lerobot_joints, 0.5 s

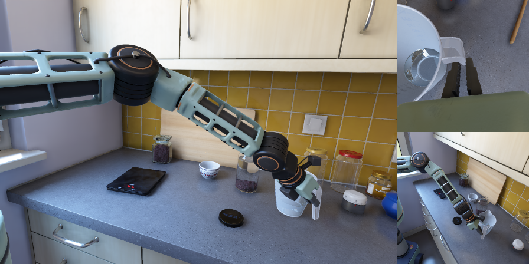R joints 71 76 -49 67 -84 -21 -63, -67 -847 74, -18 -69 -70, -98 11 15, 10. Torso joints 267. Camera -343 -319 374, 87 -45 -21, -45 -89 5
{"j1.pos": 70.8, "j2.pos": 75.6, "j3.pos": -49.0, "j4.pos": 66.8, "j5.pos": -84.2, "j6.pos": -21.1, "j7.pos": -62.5, "grip.pos": 13, "t1.pos": 267.0}

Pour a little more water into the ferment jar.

{"j1.pos": 70.1, "j2.pos": 74.1, "j3.pos": -50.0, "j4.pos": 67.8, "j5.pos": -86.0, "j6.pos": -22.0, "j7.pos": -61.1, "grip.pos": 0, "t1.pos": 267.0}
